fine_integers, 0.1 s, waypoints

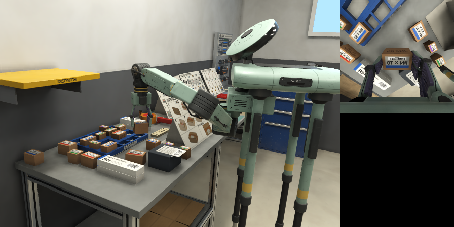R 619 127 170, 0 1 -100, -87 -50 0, 65. Base. Camera 265 1305 553, 17 -95 -26, -98 -19 4
61931,12742,16976,-27173,15675,76,6538,0,0,0

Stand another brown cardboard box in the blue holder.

65504,7069,17075,-29206,11513,67,5749,16,26,0
